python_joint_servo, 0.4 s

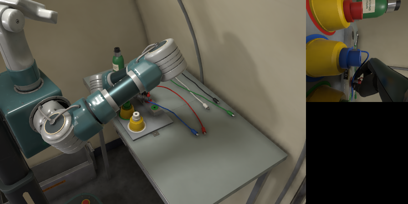R joints 114 14 -125 136 -141 100 -98, 456 -43 54, 47 -59 -65, 84 52 15, 0, tips 11 36 124, 17 57 126, 7 45 63, -10 42 56, -21 38 54. Torso joints 625. Base. Camera -94 -688 794, 50 55 -67, 74 -67 0
arm.servo_j([1.992, 0.247, -2.175, 2.367, -2.456, 1.743, -1.706])
arm.gripper.move(0.000)
arm.move_thumb(0.011, 0.036, 0.124)
arm.move_index(0.017, 0.057, 0.126)
arm.move_middle(0.007, 0.045, 0.063)
arm.move_ring(-0.010, 0.042, 0.056)
arm.move_little(-0.021, 0.038, 0.054)
torso.move(0.625)
base.move(0.000, 0.000, 0.000)

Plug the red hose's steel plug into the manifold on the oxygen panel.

arm.servo_j([2.009, 0.260, -2.166, 2.374, -2.439, 1.733, -1.717])
arm.move_thumb(0.019, 0.049, 0.120)
arm.move_index(0.019, 0.042, 0.121)
arm.move_ring(-0.010, 0.041, 0.056)
arm.move_little(-0.020, 0.038, 0.055)
